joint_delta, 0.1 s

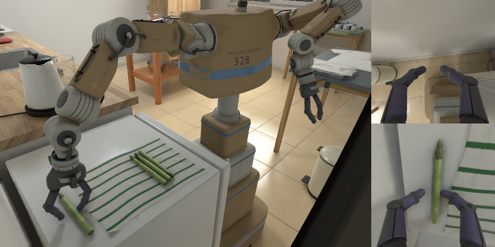R joints -29 108 -41 62 -22 33 -8, 159 -789 870, 2 -14 -99, -12 98 -14, 33, tips 0 -25 146, 0 24 146. L joints 118 -4 -123 129 -66 -23 -51, 366 115 937, 50 0 -86, 0 -100 0, 29, tips 0 23 146, 0 -23 147. Torso joints 512. Base. Camera 697 -842 1409, -66 55 -51, 63 77 2

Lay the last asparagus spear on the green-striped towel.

R500500500500500500500496t500504500i500496500 Li500500500 B500500500
